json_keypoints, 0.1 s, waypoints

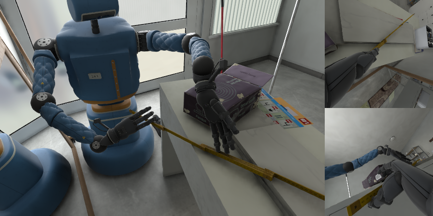R 589 149 745, -54 84 -1, 64 42 64, 80, tips 16 -2 123, 28 94 125, 6 94 125, -17 94 120. L 908 283 878, 74 -63 -23, -27 -59 76, 27, tips 58 -103 74, 33 -140 100, 6 -152 101, -22 -143 98. Camera 1303 61 1264, -80 19 -57, 25 97 -2
{"right": {"points": [654.2, 48.4, 745.4, 557.0, 128.2, 712.6, 620.9, 170.0, 776.8], "thumb": [16.1, -2.5, 123.5], "index": [27.9, 93.8, 125.0], "middle": [5.6, 93.7, 124.6], "ring": [-16.9, 94.3, 120.5]}, "left": {"points": [819.8, 359.3, 905.2, 902.2, 269.5, 895.6, 914.7, 297.0, 859.8], "thumb": [57.5, -103.0, 74.2], "index": [33.0, -140.0, 100.1], "middle": [5.6, -152.5, 100.9], "ring": [-21.7, -143.1, 98.2]}}

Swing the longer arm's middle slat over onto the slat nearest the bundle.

{"right": {"points": [655.9, 49.2, 760.6, 555.8, 127.4, 735.2, 625.7, 172.5, 786.7], "thumb": [17.1, 0.2, 124.0], "index": [27.8, 94.0, 125.0], "middle": [5.6, 93.9, 124.6], "ring": [-16.9, 94.1, 121.1]}, "left": {"points": [819.9, 360.7, 901.9, 901.8, 270.4, 892.7, 914.0, 296.9, 857.1], "thumb": [57.3, -103.1, 74.2], "index": [33.7, -142.3, 97.0], "ring": [-21.7, -147.1, 94.0]}}
